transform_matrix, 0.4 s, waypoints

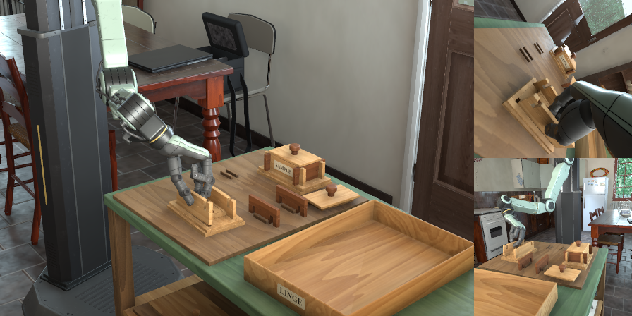R 624 -247 76, 36 -17 -92, 29 96 -6, 4, tips 20 43 148, 31 66 150, 7 66 150, -14 52 68. Base. Camera 1750 -1532 913, -56 73 -39, 79 61 0
matrix: -0.886 0.289 0.363 0.624 0.244 0.955 -0.166 -0.247 -0.395 -0.058 -0.917 0.076; gripper: 0.004; thumb: 0.020 0.043 0.148; index: 0.031 0.066 0.150; middle: 0.007 0.066 0.150; ring: -0.014 0.052 0.068
base: 0.000 0.000 0.000

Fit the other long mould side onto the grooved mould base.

matrix: -0.883 0.281 0.376 0.618 0.256 0.960 -0.117 -0.246 -0.394 -0.007 -0.919 0.073; gripper: 0.000; thumb: 0.024 0.067 0.139; index: 0.028 0.054 0.145; middle: 0.007 0.052 0.143
